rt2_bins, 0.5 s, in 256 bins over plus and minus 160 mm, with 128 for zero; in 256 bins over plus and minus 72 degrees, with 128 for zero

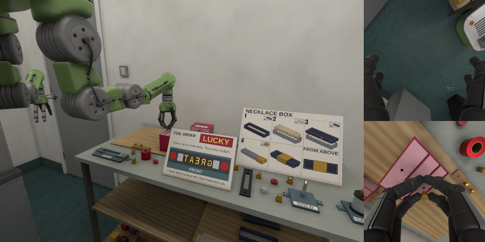R 578 -208 145, 0 0 -100, -72 70 1, 0, tips 18 -8 146, 18 5 147, -18 13 147, -18 -13 147. L 357 566 155, 0 0 -100, -64 -77 0, 126, tips 18 84 140, 18 -84 141, -18 -84 141, -18 84 141. Base. Camera -246 -673 456, 87 40 -28, 42 -91 1

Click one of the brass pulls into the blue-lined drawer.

0 128 128 126 128 128 128 255 128 128 128 128 129 128 128 128 128 128 128 128 128 128 128 128 128 128 0 128 128 128 128 128 128 128 128 128 128 128 128 128 128 128
